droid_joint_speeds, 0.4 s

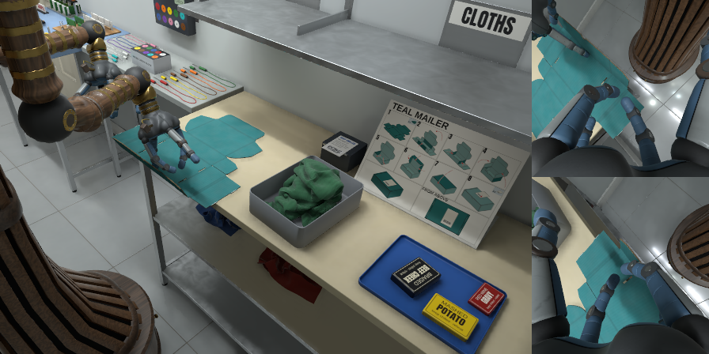R joints -32 -7 0 89 -29 -101 -58, 413 -185 941, 0 -56 -83, 0 83 -56, 195, tips 0 -132 168, 15 0 179, 0 141 161, -15 0 179. L joints 2 -7 8 95 32 -106 -14, 410 168 986, -21 -55 -81, -98 16 14, 195, tips 0 150 153, 15 0 179, 0 -93 179, -15 0 179. Torso joints 744. Base. Camera -185 -1101 1733, 59 53 -61, 69 -72 4

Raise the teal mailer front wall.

[0.00, 0.01, -0.01, -0.07, 0.01, 0.05, 0.03, 0.00, 0.000, 0.000, 0.000, 0.000, 0.000, 0.000, 0.003, -0.007, 0.004, 0.000, 0.000, 0.000, 0.13, 0.32, 0.10, -0.45, 0.30, -0.09, 0.40, 0.00, 0.000, 0.000, 0.000, 0.000, 0.000, 0.000, 0.000, 0.000, 0.000, 0.000, 0.000, 0.000, 0.000, 0.000, 0.000, 0.000]
